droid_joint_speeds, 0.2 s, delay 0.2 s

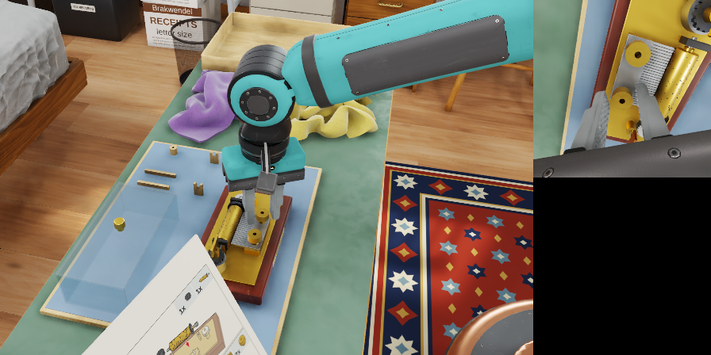R joints -11 3 110 0 67 63, 647 113 76, 0 0 -100, 79 61 0, 29. Camera 429 679 662, 27 -71 -65, -93 -37 2

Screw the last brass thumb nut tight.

[0.00, 0.00, -0.01, 0.02, 0.00, -1.95, 0.74]
